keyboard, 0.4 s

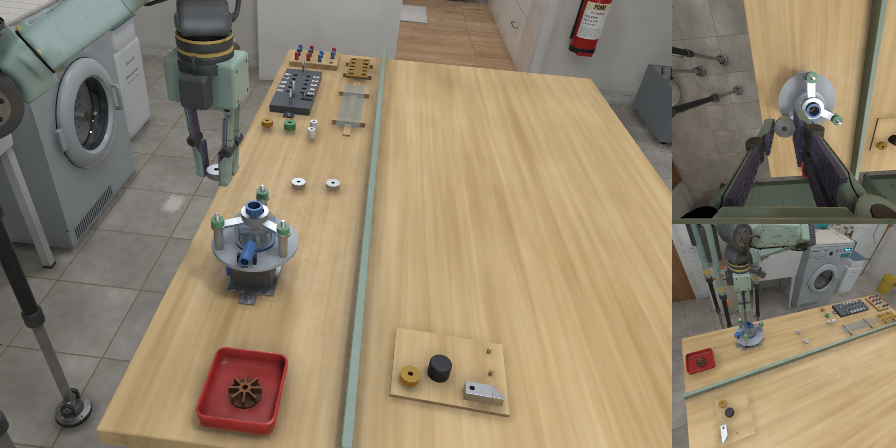R -135 375 611, 0 100 1, 98 0 -19, 23. Camera 1413, 4 60 80, 100 -6 0

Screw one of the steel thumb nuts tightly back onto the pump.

> d1 f29 s21 q3 x23
